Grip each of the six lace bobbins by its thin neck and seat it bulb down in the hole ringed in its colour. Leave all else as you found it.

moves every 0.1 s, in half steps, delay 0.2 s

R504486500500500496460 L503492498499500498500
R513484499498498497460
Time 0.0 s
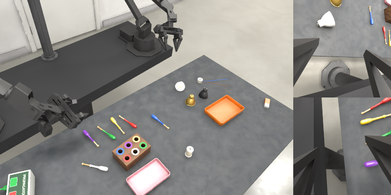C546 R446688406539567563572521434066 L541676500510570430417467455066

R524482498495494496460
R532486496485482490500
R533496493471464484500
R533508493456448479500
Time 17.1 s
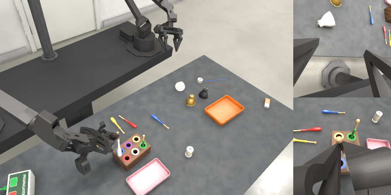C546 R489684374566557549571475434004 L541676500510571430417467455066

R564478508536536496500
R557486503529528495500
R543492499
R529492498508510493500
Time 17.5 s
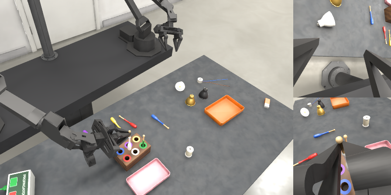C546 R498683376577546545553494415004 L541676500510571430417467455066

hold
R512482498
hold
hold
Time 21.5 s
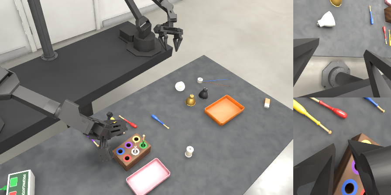C546 R486702392537583541589456510020 L541676500510571430417467455066

R503510542445446492500
R509512536452452492500
R514514529461462492500
R518512520473476492500
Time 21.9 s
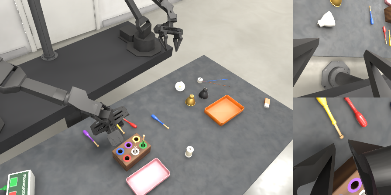C546 R484706398528593524579463550020 L541676500510571430417467455066

R520508512
R519500505494494494500
R516492500499498494500
hold
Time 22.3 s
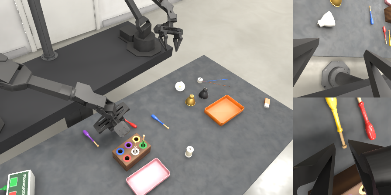C546 R485711401527595516573469562020 L541676500510571430417467455066

hold
R518492504501500493493
R522504506502500495500
R525512509
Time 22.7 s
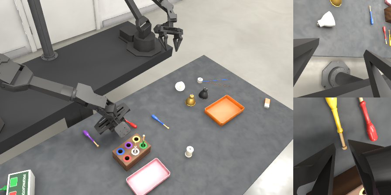C546 R485711401527595516572469562013 L541676500510571430417467455066

R525512511503500494500
R523506512
R520498512
hold
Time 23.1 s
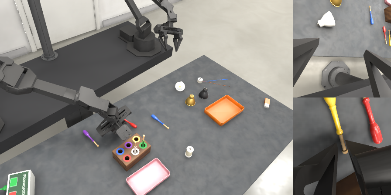C546 R487716402527595517573469561013 L541676500510571430417467455066

hold
hold
R514488508501498493487
hold
R513488507
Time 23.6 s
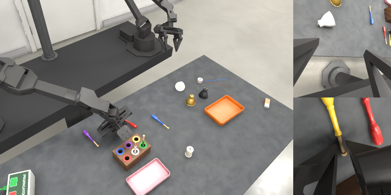C546 R487717402527595517572468561012 L541676500510571430417467455066

hold
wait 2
R512458500498500492500
R513428495492502486500
R521398488476504474500
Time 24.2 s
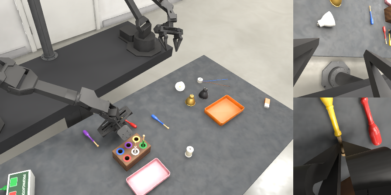C546 R488717402528594517572468562004 L541676500510571430417467455066

R527372483458506462500
R533362486446506453500
R532368491439506449500
R532376491435504449500
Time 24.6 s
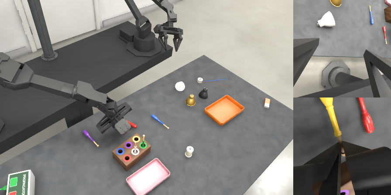C546 R490707399539592498572471563004 L541676500510571430417467455066

R531382485433504450500
R530396481432504453500
R529408479431504454500
R533400481427506452500
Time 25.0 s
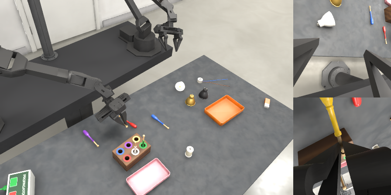C546 R493695397558574467569477568004 L541676500510571430417467455066

R536392482423508449500
R535398485424508451500
R537396484427508452500
R538406478435508454500
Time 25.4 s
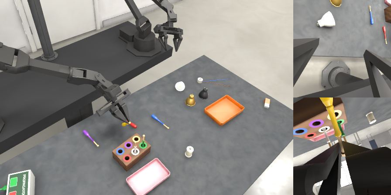C546 R498683394570540441568487572004 L541676500510571430417467455066

R537426477442510459500
R530458481454508464500
R521486488465506471500
R513500495478504481500
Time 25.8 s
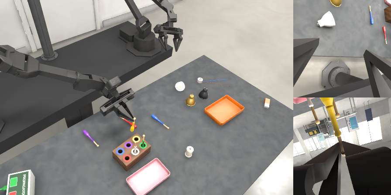C546 R503674391572503430570496571004 L541676500510571430417467455066

R509500500
hold
R504482500498500492500
hold
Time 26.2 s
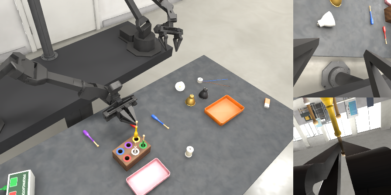C546 R504678390570493429571499571004 L541676500510571430417467455066

hold
R503482501498500492500
R503488501
R504494500498500492500
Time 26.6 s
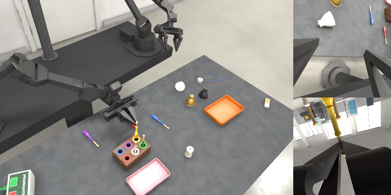C546 R504678391571492430571498571004 L541676500510571430417467455066

R504500500
R504508500
R504514500
R506518499
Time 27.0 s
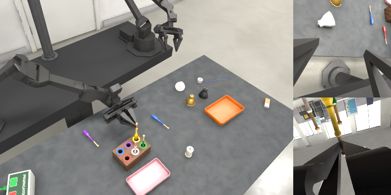C546 R504682391571491430570498571004 L541676500510571430417467455066

R506518499
R506512499
R506504499
hold
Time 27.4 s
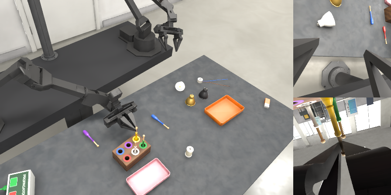C546 R504688391571491430570498571004 L541676500510571430417467455066

hold
R503486498
hold
R503486498502500495516
hold
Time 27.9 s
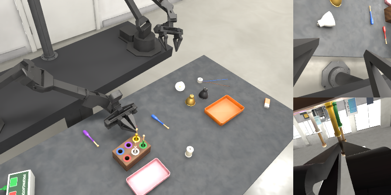C546 R505689391571490430570498571004 L541676500510571430417467455066

hold
hold
R503480501
R495466507501500493500
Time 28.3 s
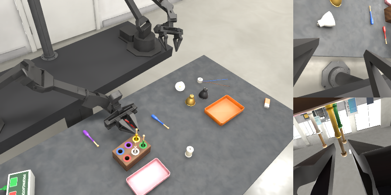C546 R505690391571490430570498571020 L541676500510571430417467455066

R485450518502500492500
R471446535508498498500
R465436552518494504500
R460434571535486517500
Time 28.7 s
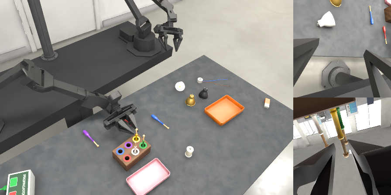C546 R502691392570491430571499571020 L541676500510571430417467455066

R456446580550480532500
R451460580562478541500
R450472574568478544500
R450486567569480546500
